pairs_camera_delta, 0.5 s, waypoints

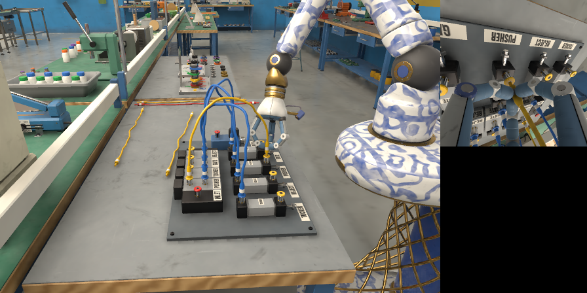R 136 8 922, -14 99 1, -26 -2 -97, 7, tips 0 -9 129, 11 5 131, -12 5 131. Base. Camera 1309, -1 -89 -45

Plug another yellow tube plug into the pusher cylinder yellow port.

position x=+2 y=+0 z=+3 rotation rx=+19.8 ry=+3.4 rz=-6.4 grip=-7 thumb thumb_x=+0 thumb_y=+1 thumb_z=+0 index index_x=-7 index_y=-3 index_z=-4 middle middle_x=+7 middle_y=-2 middle_z=-4 | base forward=-1 left=+0 turn_left=+0.0
